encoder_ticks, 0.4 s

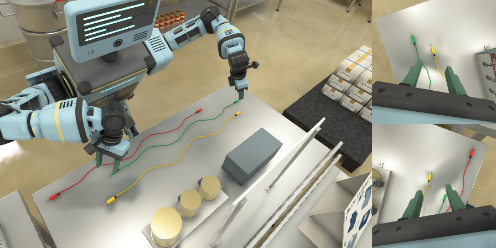R joints 156 38 -107 106 -75 103 -59, 488 -238 1043, 8 -32 -95, -86 -50 9, 50. L joints -2 126 37 100 100 -89 90, 506 450 1030, 9 32 -94, 86 -50 -9, 51. Torso joints 349. Base. Camera 927 -357 1767, -44 48 -76, 66 75 9
3823,2481,831,3249,1192,3217,1377,50,2029,3478,2473,3187,3186,1035,3071,51,349,0,0,2048

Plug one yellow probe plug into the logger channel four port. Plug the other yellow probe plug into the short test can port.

3771,2465,739,3224,1116,3175,1544,37,1969,3484,2416,3171,3104,1087,3267,37,349,0,0,2048
